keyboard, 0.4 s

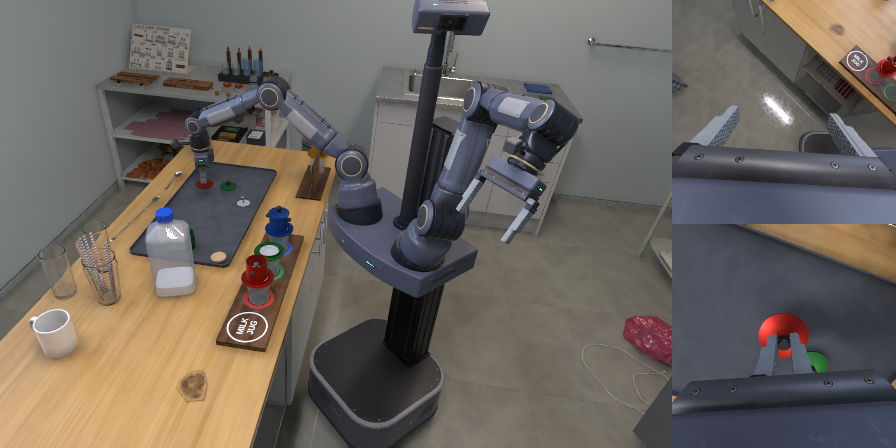R -441 915 1575, 0 100 0, -24 0 97, 14. L 327 522 788, -47 83 -30, -54 1 84, 110. Base. Camera 992, 3 57 82, 100 -6 0

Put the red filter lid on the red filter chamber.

R> d40 r22 s82 q2 x3
